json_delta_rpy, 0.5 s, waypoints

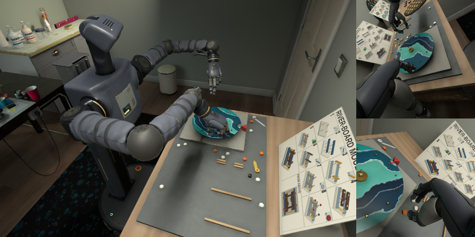R 530 31 110, 0 -1 -100, 98 22 0, 25, tips 15 27 124, 24 67 125, 6 67 125, -10 40 66, -21 39 60. L 433 385 128, 0 0 -100, -35 94 0, 96, tips 15 12 123, 24 -106 124, 7 -106 126, -10 -40 66, -21 -39 60. Base. Camera 609 -623 742, -28 72 -64, 95 32 -5

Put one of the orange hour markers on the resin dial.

{"right": {"position": {"x": 3.9, "y": -21.1, "z": -57.4}, "rotation": {"roll": -0.2, "pitch": 0.0, "yaw": -4.2}, "thumb": {"thumb_x": 0.2, "thumb_y": 0.1, "thumb_z": 0.1}, "index": {"index_x": 0.1, "index_y": 0.2, "index_z": 0.0}, "middle": {"middle_x": 0.0, "middle_y": -0.1, "middle_z": -0.3}, "ring": {"ring_x": 0.0, "ring_y": 0.1, "ring_z": 0.0}, "little": {"little_x": 0.7, "little_y": -0.3, "little_z": 0.1}}, "left": {"position": {"x": 1.0, "y": 3.7, "z": 1.2}, "rotation": {"roll": 0.4, "pitch": 0.0, "yaw": -0.1}, "thumb": {"thumb_x": -0.1, "thumb_y": -0.8, "thumb_z": 0.5}, "index": {"index_x": -0.1, "index_y": 0.0, "index_z": 0.4}, "middle": {"middle_x": -0.2, "middle_y": 0.0, "middle_z": 0.8}, "ring": {"ring_x": -0.1, "ring_y": 0.0, "ring_z": 0.0}, "little": {"little_x": 0.2, "little_y": 0.1, "little_z": 0.0}}}
